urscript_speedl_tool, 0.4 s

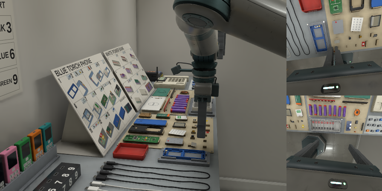R 355 179 1390, 0 100 0, 31 0 95, 128. L 176 356 881, 0 100 0, 21 0 98, 8. Base. Camera 412, 0 26 97, 100 1 0

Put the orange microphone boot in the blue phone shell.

speedl(in_tool([0.000, -0.001, 0.000, 0.00, 0.00, 0.00]), a=5) # right
rq_move(0) # right
speedl(in_tool([0.000, -0.103, 0.046, 0.00, 0.00, 0.00]), a=5) # left
rq_move(239) # left
set_base([0.000, 0.000, 0.000])
